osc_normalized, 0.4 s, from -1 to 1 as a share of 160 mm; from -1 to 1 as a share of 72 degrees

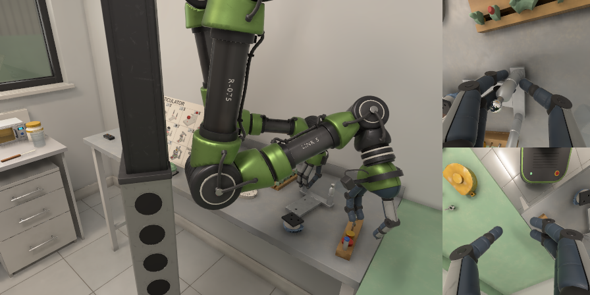R 351 -291 222, 0 0 -100, -8 100 0, 45, tips 0 -31 145, 12 30 147, -12 30 147. L 473 148 41, -25 -8 -97, 92 28 -26, 10, tips 0 13 143, 12 -21 148, -12 -7 143. Base. Camera -89 -716 639, 22 88 -41, 97 -24 0

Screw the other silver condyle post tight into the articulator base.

[-0.001, 0.002, 0.001, 0.000, 0.000, 0.000, 0.30, 0.000, 0.000, 0.000, 0.000, 0.000, 0.000, 0.000, 0.000, 0.000, -0.001, 0.003, 0.000, 0.000, 0.000, 0.000, 0.46, 0.000, 0.060, 0.012, 0.000, -0.012, 0.001, 0.000, -0.111, 0.025, 0.000, 0.000, 0.000]
